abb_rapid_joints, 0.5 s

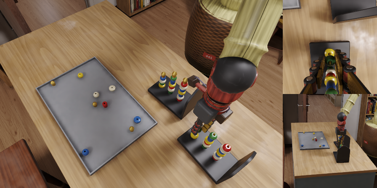R joints -11 23 36 84 0 37 -59, 606 108 87, -1 -1 -100, -94 34 0, 20. Torso joints 293. Base. Camera 920 93 668, -46 -31 -83, -55 84 0
MoveAbsJ [-10.7,22.9,35.7,84.1,-0.4,37.5,-59.4], vmax, fine, tool0;
g_MoveTo 20.4;
Set_torso [293.2];
Set_base [0.0,0.0,0.0];

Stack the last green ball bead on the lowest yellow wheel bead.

MoveAbsJ [-10.5,25.4,37.0,83.2,0.3,34.4,-60.1], vmax, fine, tool0;
g_MoveTo 38.6;
Set_base [0.0,-0.2,0.0];
